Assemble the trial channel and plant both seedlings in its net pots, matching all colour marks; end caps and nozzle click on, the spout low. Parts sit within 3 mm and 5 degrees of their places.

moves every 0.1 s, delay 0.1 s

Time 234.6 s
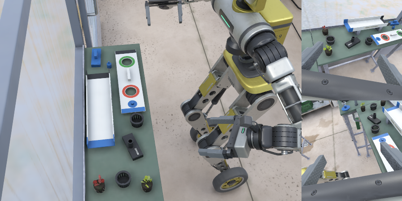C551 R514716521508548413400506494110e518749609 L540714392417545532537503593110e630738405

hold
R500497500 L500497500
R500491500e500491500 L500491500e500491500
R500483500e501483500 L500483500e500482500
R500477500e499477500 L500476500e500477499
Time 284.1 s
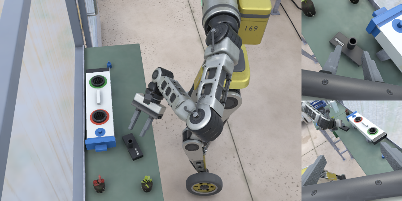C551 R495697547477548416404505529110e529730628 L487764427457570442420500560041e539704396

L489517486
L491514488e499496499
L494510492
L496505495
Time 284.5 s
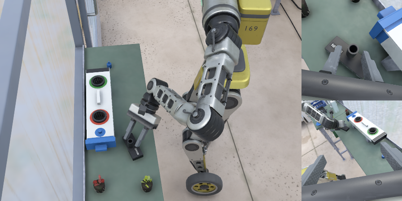C551 R495697547477548416404505529110e529730628 L482771421457570442420500560041e539703395

L499503498
hold
L500500500
L500500500500500500460
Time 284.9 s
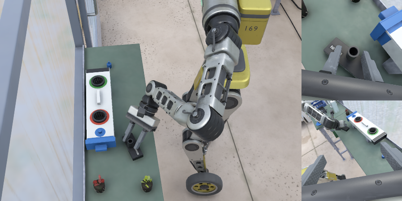C551 R495697547477548416404505529110e529730628 L482772420457570442420500560041e539703395

hold
hold
hold
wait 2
L500493500
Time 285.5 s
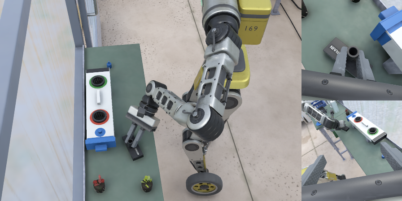C551 R495697547477548416404505529110e529730628 L482772420457570442420500560020e539703395

L499485502500501500500
L495481507498503497500
L492480513496505494500
L489483520495508491500
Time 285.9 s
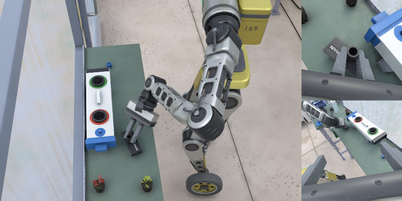C551 R495697547477548416404505529110e529730628 L481765422458570442422504562020e539702395

L488487525494510489500e473506510
L488490527493511488500
L488492528493512488500
L489493529494512488500
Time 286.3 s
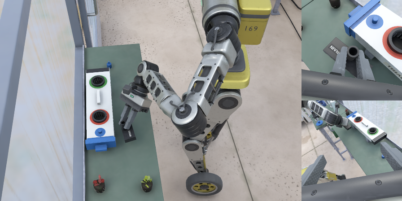C551 R495697547477548416404506529110e529730628 L475760433461571442435523572020e528705400

L491492528493511488500e467498520
L492491528493511487500e464489523
L492491529493511487500e465486524
L492492529494511488500e468486526
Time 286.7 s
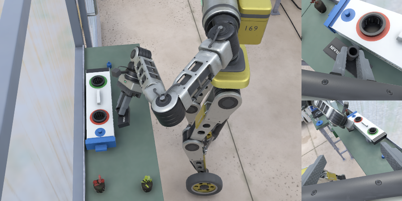C551 R495697547477548416404505529110e529730628 L471756446464573441455542579020e513704409

L492492529494512488500e469480529
L492493529493512487500e470478532
L491493529493511487500e473478533
L490494529494511488500e477478533
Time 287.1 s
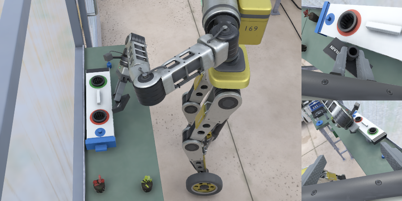C551 R495697547477548416404505529110e529730628 L468753459468573439479557579020e499696422

Re501500501 L489495529494511488500e479476536
L489496529494511488500e482476539
L488496530494512488500e485478541
L488497530494512487500e488480542
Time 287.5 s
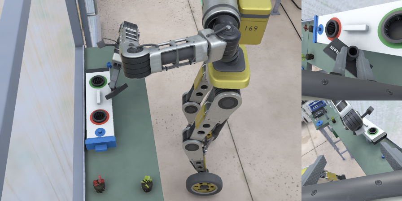C551 R495697547477548416404506529110e529730628 L463751472471572437504567575020e490686438

L489499529493511487500e491483543
L489501528493512488500e494491538
L490501528494512488500
L491501528494511488500
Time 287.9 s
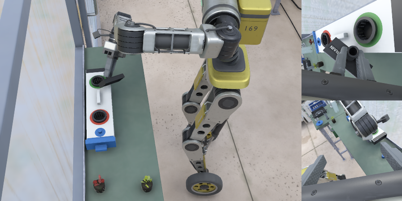C551 R495697547477548416404506529110e529730628 L458750485473571434530571564020e486679456

L492502528493511488500
L492502529493512488500
L492500529494512488500
L491500529494512488500
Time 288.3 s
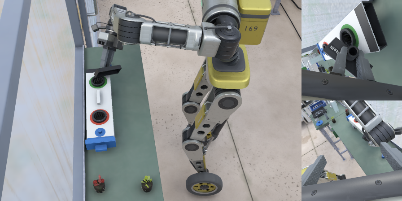C551 R495697547477548416404506529110e529730628 L454751498475568432553569549020e485682471

L490501529493512488500
L488503529493512488500
L488508527493512488500
L487516522494511488500
